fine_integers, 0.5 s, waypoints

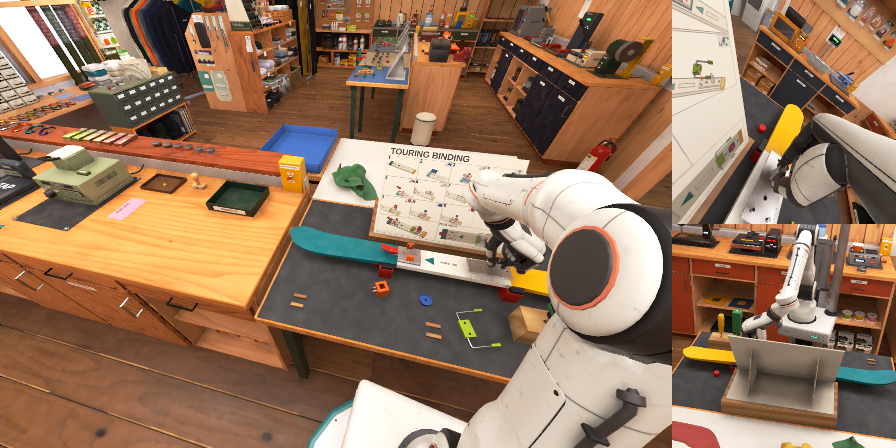R 592 -112 111, 0 -2 -100, 14 -99 2, 1, tips 22 50 176, 23 81 178, 9 64 89, -15 61 79, -31 59 73. Base. Camera 18 185 700, 66 25 -70, 36 -93 0
59214,-11208,11094,31143,2208,31,102,2190,5029,17591,2258,8124,17792,944,6399,8868,-1471,6106,7931,-3132,5929,7250,0,0,0

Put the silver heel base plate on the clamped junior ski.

59214,-11208,10494,31264,2059,3,0,2288,6129,17291,2458,7023,17491,930,6305,8897,-1507,6158,7885,-3065,5920,7260,29,97,0
